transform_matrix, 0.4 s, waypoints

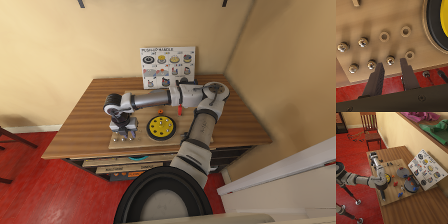R 555 169 59, 0 0 -100, -1 -100 0, 30. Base. Head -4 49. Camera 248 -5 575, 66 -5 -75, -7 -100 0
matrix: 1.000 -0.006 0.000 0.555 -0.006 -1.000 -0.003 0.169 0.000 0.003 -1.000 0.059; gripper: 0.030
base: 0.000 0.000 0.000
head: -0.071 0.848

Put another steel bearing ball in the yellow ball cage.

matrix: 1.000 -0.006 0.001 0.555 -0.006 -1.000 0.002 0.174 0.001 -0.002 -1.000 0.058
